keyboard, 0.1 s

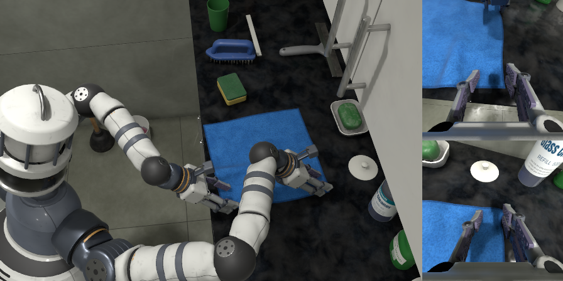R 256 1047 534, 69 72 7, 24 -14 -96, 41. L 9 1047 494, 72 70 4, 19 -14 -97, 54. Camera 1972, -3 84 54, 100 3 0

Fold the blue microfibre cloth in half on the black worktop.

R> w2 k1 x10 L> a1 f1 w1 k1 x10
